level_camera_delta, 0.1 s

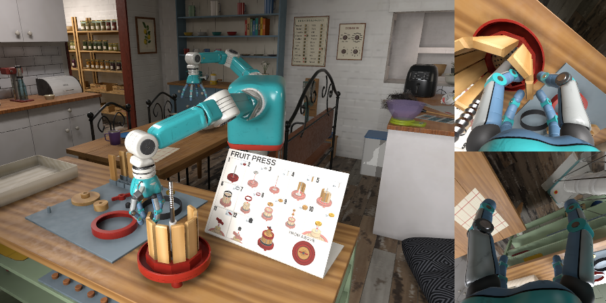R -189 314 1955, 0 100 0, -17 0 -99, 126, tips 0 -73 123, 72 0 123, 0 72 123, -72 0 123. L -220 472 844, 2 100 -1, -68 0 -73, 33, tips 0 23 123, 23 0 123, 0 -23 123, -23 0 123. Base. Camera 632, 0 31 95, 100 0 0

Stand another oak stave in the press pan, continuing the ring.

L500491500500500500499t500500500i500500500m500501500r500500500
